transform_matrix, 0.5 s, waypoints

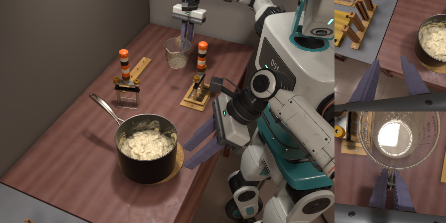R 277 -495 143, 10 14 -98, 79 -61 -1, 12. L 433 196 304, 56 -9 -83, -17 -99 0, 44. Base. Camera 587 686 941, -14 -71 -69, -98 19 0
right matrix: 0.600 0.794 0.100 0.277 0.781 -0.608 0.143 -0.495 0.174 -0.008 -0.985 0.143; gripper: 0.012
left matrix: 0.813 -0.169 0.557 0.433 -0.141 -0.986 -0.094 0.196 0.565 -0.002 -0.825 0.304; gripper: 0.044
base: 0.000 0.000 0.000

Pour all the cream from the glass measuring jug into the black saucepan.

right matrix: 0.808 0.572 0.140 0.196 0.564 -0.820 0.098 -0.566 0.171 0.000 -0.985 0.084; gripper: 0.000
left matrix: 0.813 -0.168 0.557 0.433 -0.140 -0.986 -0.093 0.197 0.564 -0.002 -0.825 0.303
